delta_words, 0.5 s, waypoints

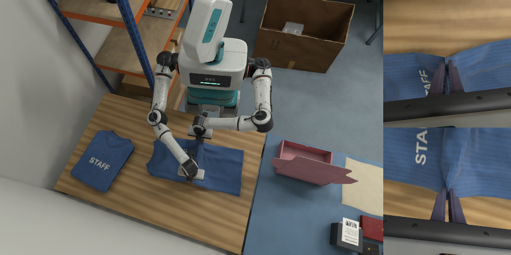R -71 1296 273, 0 100 0, 98 0 -21, 7. L -23 1293 493, 0 100 0, 98 0 -20, 8. Base. Camera 1397, -5 91 41, 100 6 0

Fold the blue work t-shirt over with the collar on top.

R up 63 near 1 tipaway 0 open 1 L up 63 away 1 tipaway 0 close 1 B500500500
